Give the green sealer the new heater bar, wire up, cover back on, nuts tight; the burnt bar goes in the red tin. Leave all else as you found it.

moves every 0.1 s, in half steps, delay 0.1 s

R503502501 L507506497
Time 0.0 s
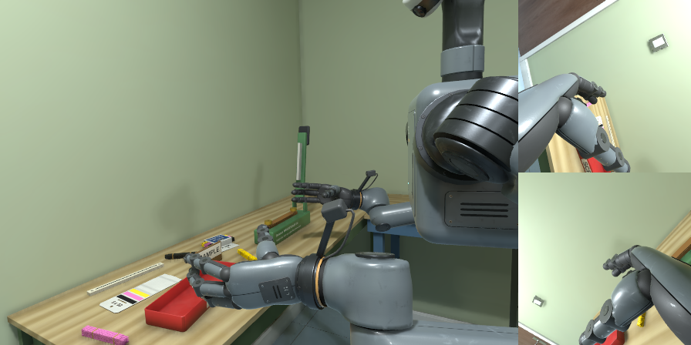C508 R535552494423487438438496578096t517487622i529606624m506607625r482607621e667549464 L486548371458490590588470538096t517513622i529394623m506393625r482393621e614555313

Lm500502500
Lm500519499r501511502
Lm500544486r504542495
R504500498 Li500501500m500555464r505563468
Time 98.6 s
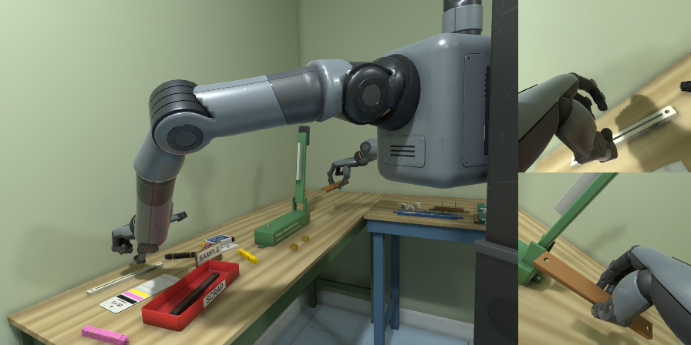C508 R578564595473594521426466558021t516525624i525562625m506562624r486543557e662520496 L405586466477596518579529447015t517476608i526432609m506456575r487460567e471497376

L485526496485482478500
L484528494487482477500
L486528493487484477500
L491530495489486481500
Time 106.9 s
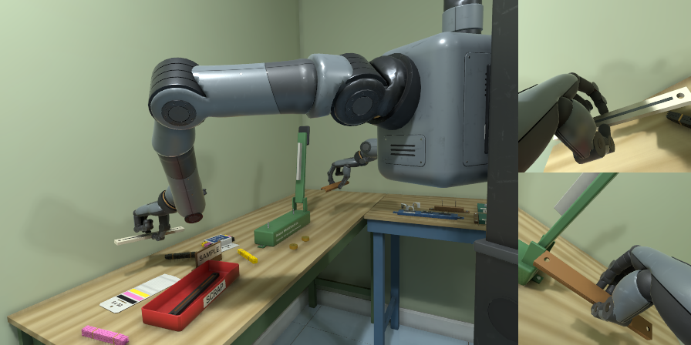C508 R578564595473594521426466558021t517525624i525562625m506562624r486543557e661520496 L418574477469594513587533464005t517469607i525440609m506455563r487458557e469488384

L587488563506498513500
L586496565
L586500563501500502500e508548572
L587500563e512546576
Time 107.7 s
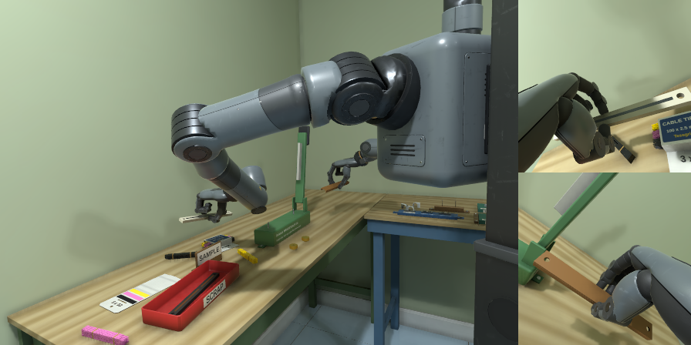C508 R578564595473594521426466558021t517525624i525562625m506562624r486543557e662520496 L454571505458589517583545468005t517469607i525440609m506455563r487458557e471504406

L588500564e544542588
L588500564e551538589
Rt500512497 L587500563e557532588
L588502564e564528587
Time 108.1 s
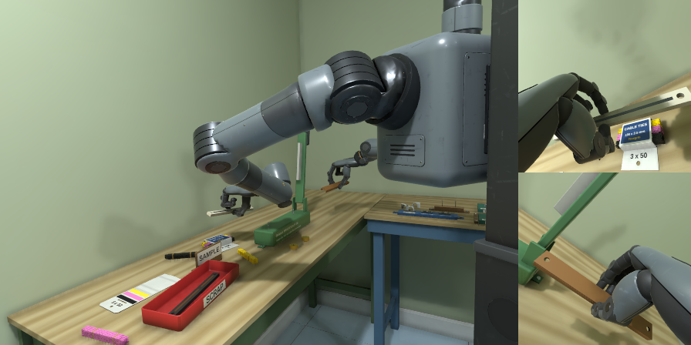C508 R578564595473594521426466558021t517525624i525562625m506562624r486543557e662520496 L472571520458589517583545468005t517469607i525440609m506455563r487458557e479512422

L586504565498498492500e569522585
L584506564494498483500e570514577
L578506561490500474500
L568508554489502468500
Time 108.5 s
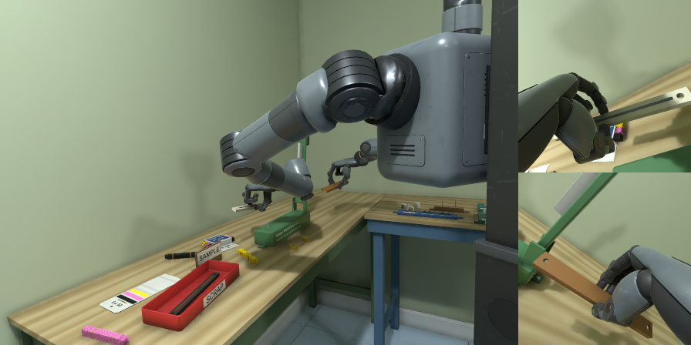C508 R578564595473594521426466558021t515525624i525562625m506563624r486543557e662520496 L490572535463592514586539468005t517469607i525440609m506455563r487458557e491516438

L562510550487502464500
L557514546487500464500
L552520539490500469500
L535534523493500481500
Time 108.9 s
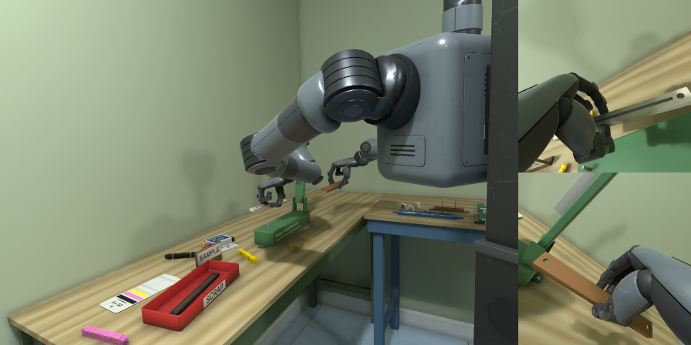C508 R578564595473594521426466558021t515525624i525562625m506563624r486543557e662520496 L504575547488599505593513466005t517469607i525440609m506455563r487458557e503517448

L518530509498500490500
Rt502512498 L506516499
hold
hold
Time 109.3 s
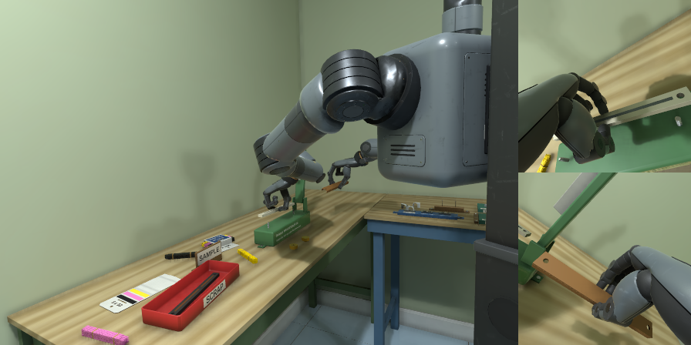C508 R578564595473594521426466558021t515525624i525562625m506563624r486543557e662520496 L509580551498600502594503466005t517469607i525440609m506455563r487458557e509518452

hold
hold
hold
L497500495
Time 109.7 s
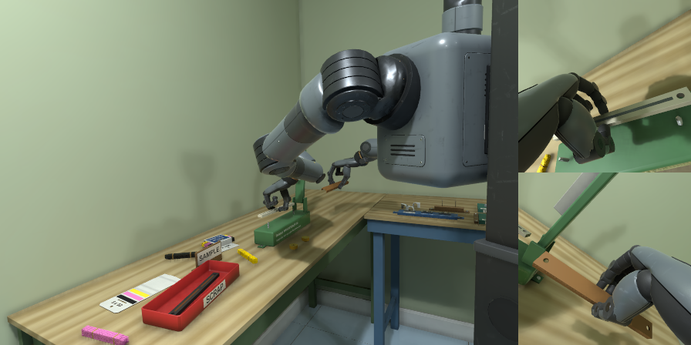C508 R578564595473594521426466558021t516525624i525562625m506562624r486543557e662520496 L509580551498600502594503466005t517469607i525440609m506455563r487458557e509518452

hold
hold
hold
L510502484501494502500
L518506472501488502500e513502505
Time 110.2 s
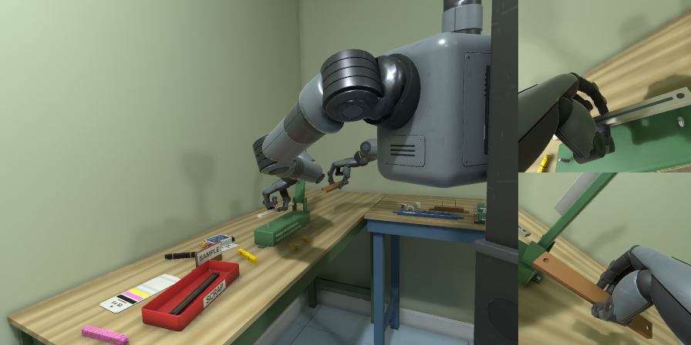C508 R578564595473594521426465558021t516525624i525562625m506562624r486543557e662520496 L509580551497600502594503466005t517469607i525440609m506455563r487458557e509518452

L519508469501488502500
L513504476502492504500
L511504481501494502500
L509504487500496500500
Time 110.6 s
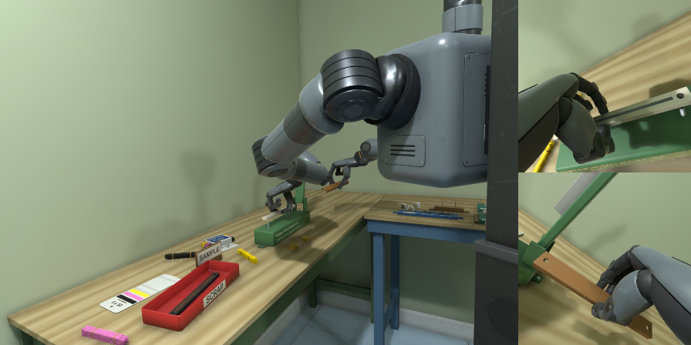C508 R578564595473594521426465558021t516525624i525562625m506562624r486543557e662520496 L512581546495600504596506473005t517469607i525440609m506455563r487458557e508519451

L505504491
hold
hold
hold
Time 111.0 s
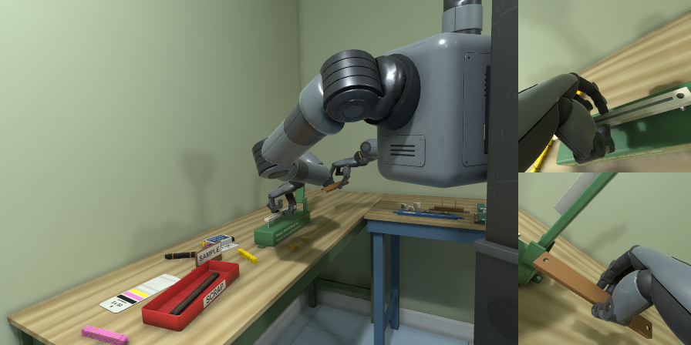C508 R578564595473594521426465558021t516525624i525562625m506562624r486543557e662520496 L513582545495600504597506475005t517469607i525440609m506455563r487458557e508520450

L500500496499498498500
L499500494496498491500
L499502494495500489500
Rt503512497m500496499 L502506495
L502506495
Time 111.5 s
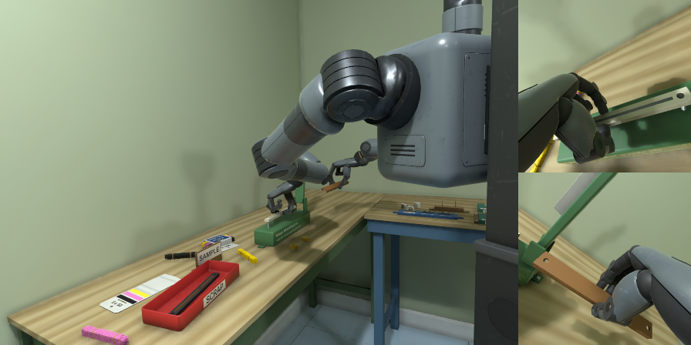C508 R578564595473594521426465558021t516525624i525562625m506562624r486543557e662520496 L513582545500600501597501475005t517469607i525440609m506455563r487458557e508520450

L503506496
L499506498
L498506496
L499506494
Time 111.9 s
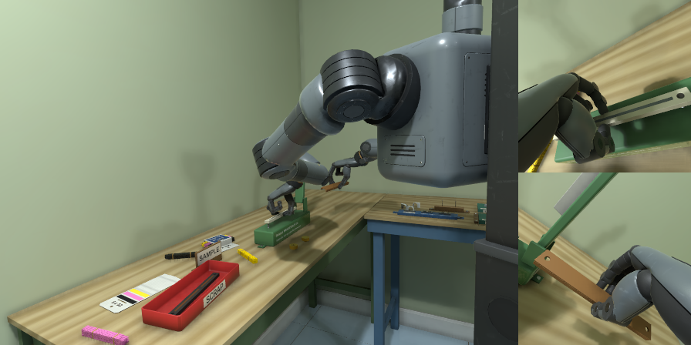C508 R578564595473594521426465558021t517526624i525562625m506563625r486543557e662520496 L513584545500600501597500475005t517469607i525440609m506455563r487458557e509520450

L501506493
L503506492
L504506494
L502506495
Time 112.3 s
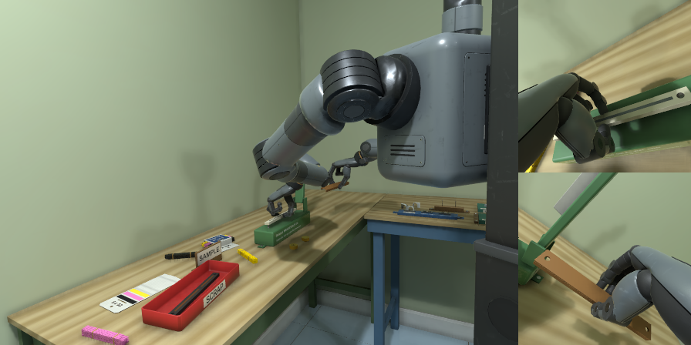C508 R578564595473594521426466558021t517526624i525562625m506563625r486543557e662520496 L513585545500600501597500475005t517469607i525440609m506455563r487458557e509521450

Rt500512497 L503506496i499508496r500499499
L503504496
L502504495
hold
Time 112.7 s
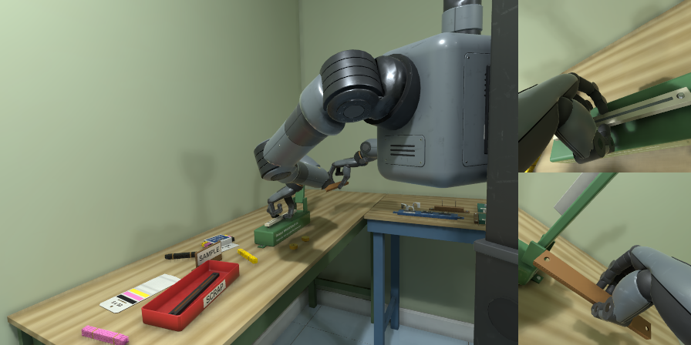C508 R578564595473594521426466558021t516526624i525562625m506563625r486543557e662520496 L513586545500600501597500475005t517469607i525440609m506455563r486457556e510521450

hold
hold
L502506495
L502510495
L502510495
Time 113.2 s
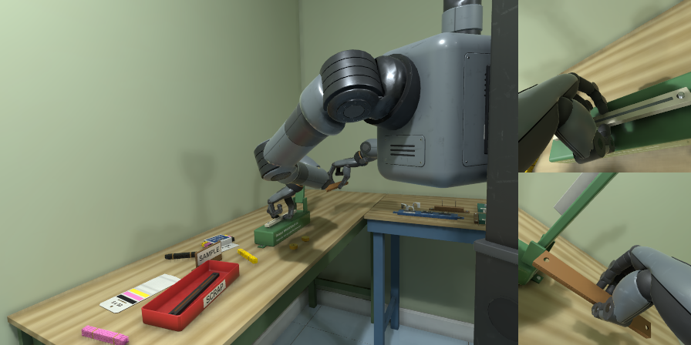C508 R578564595473594521426466558021t516526624i525562625m506563625r486543557e662520496 L513587545500600501597500475005t517469607i525440609m506455563r486457556e510522450

L502506495
hold
L502502495
hold
hold
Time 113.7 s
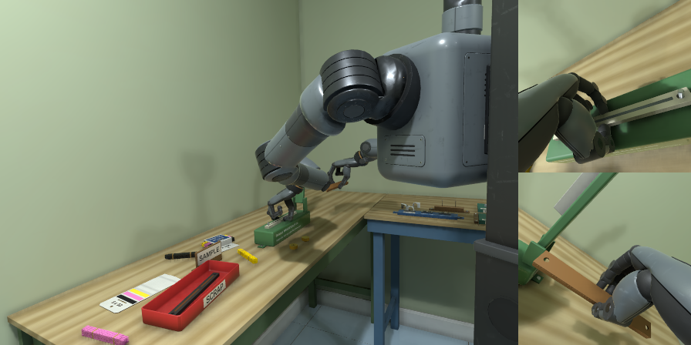C508 R578564595473594521426465558021t516526624i525562625m506563625r486543557e662520496 L513588545500600501597500475005t517469607i525440609m506455563r486457556e510522450

Lt501497499i500504498
Rt503512498m500495498 Lt500501500i500501500
Li500499500
Lt500502500i500498500
Lt500502500i500497500
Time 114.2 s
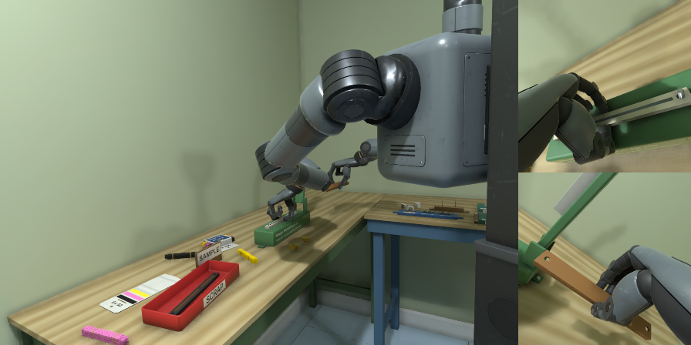C508 R578564595473594521426465558021t517525624i525562625m506562624r486543557e662520496 L513588545500600501597500475007t517470607i525440609m506455563r486457556e510522450

Lt500503500i500497500
Lt501504500i501492500m500501504r500502504
Li501492501m500500506r500503506
Rt500512497 Li501492501m500500506r500502507
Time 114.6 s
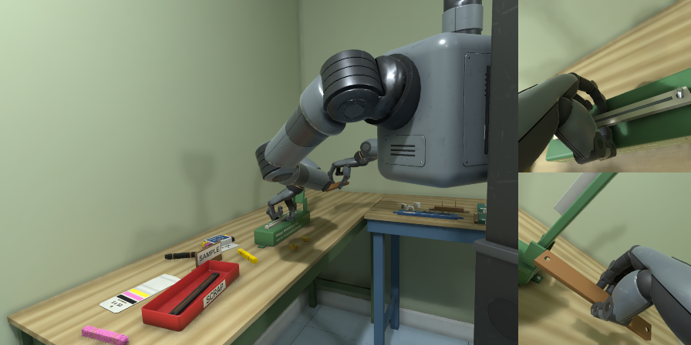C508 R578564595473594521426465558021t517525624i525562625m506562624r486543557e662520496 L513588545500600501597500475013t517474607i526435608m506456565r487458558e510522450

Lm500500506r500501506
L498486496m500500505r500500504
L498462496i500498501m500501504r500500503
L493442481504502498500i500502500
